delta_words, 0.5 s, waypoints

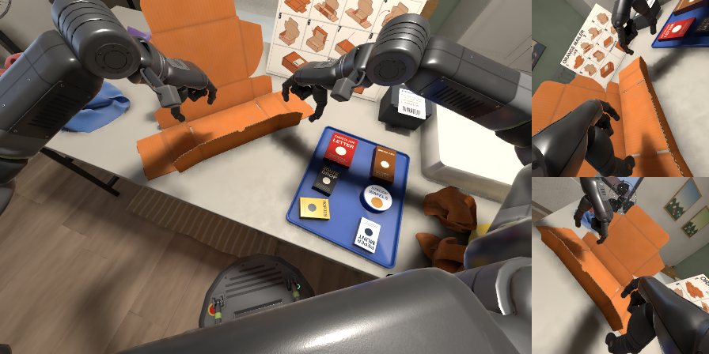R 94 337 379, -11 99 9, -73 -14 66, 45, tips 14 5 122, 15 88 122, 6 44 74, -10 40 66, -21 39 60. L -156 336 364, -15 98 12, -68 -1 -73, 46, tips 13 -6 122, 15 -88 122, 6 -44 75, -10 -40 66, -22 -39 60. Base. Camera 1245, 3 88 47, 100 -3 0

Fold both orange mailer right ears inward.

R right 0 tipaway 0 open 1t500500500m500499501r500500501l501500500 L right 0 tipaway 0 close 1t500500500i501500500r501501500l500500500 B502430555
